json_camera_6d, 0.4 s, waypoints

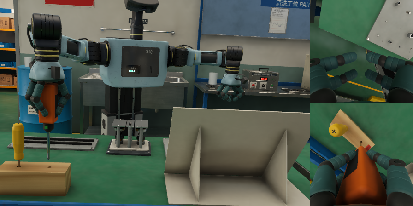R -293 18 787, -5 98 20, 67 -11 73, 17, tips 19 -16 130, 19 17 130, -19 19 131, -19 -18 130. L 336 -1 1299, -5 98 20, -89 4 -45, 13, tips 18 14 109, 19 -14 109, -19 -15 109, -19 14 109. Base. Camera 415, 5 -98 -19
{"right": {"position": [-0.293, 0.018, 0.787], "rotation": [-0.741, -0.169, 0.650, 0.670, -0.111, 0.734], "gripper": 0.017, "thumb": [0.019, -0.016, 0.130], "index": [0.019, 0.017, 0.130], "middle": [-0.019, 0.019, 0.131], "ring": [-0.019, -0.018, 0.130]}, "left": {"position": [0.336, -0.001, 1.299], "rotation": [0.453, 0.199, -0.869, -0.890, 0.043, -0.454], "gripper": 0.013, "thumb": [0.018, 0.014, 0.109], "index": [0.019, -0.014, 0.109], "middle": [-0.019, -0.015, 0.109], "ring": [-0.019, 0.014, 0.109]}, "base": [0.000, 0.000, 0.000]}

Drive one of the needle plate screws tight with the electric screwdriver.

{"right": {"position": [-0.292, 0.008, 0.796], "rotation": [-0.741, -0.170, 0.649, 0.669, -0.110, 0.735], "gripper": 0.003, "thumb": [0.018, 0.006, 0.118], "index": [0.019, -0.017, 0.109], "middle": [-0.019, -0.019, 0.108], "ring": [-0.019, 0.017, 0.109]}, "left": {"position": [0.336, -0.001, 1.299], "rotation": [0.453, 0.199, -0.869, -0.890, 0.042, -0.455], "gripper": 0.012, "thumb": [0.018, 0.014, 0.109], "index": [0.019, -0.015, 0.109], "middle": [-0.019, -0.015, 0.109], "ring": [-0.019, 0.014, 0.108]}, "base": [0.000, 0.000, 0.001]}
